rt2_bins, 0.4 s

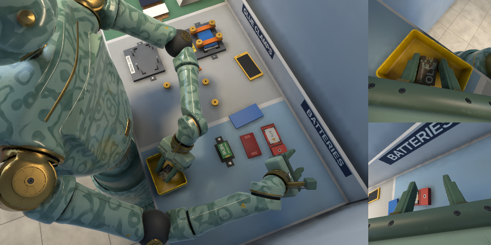R 671 -69 931, 54 62 -57, 47 -79 -41, 50. L 267 -122 871, -45 -55 -70, -78 63 0, 38. Base. Camera 421 -318 1753, -11 40 -91, 99 9 -8

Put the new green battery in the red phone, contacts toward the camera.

0 128 128 128 128 128 128 138 129 129 141 128 129 129 153 128 128 128
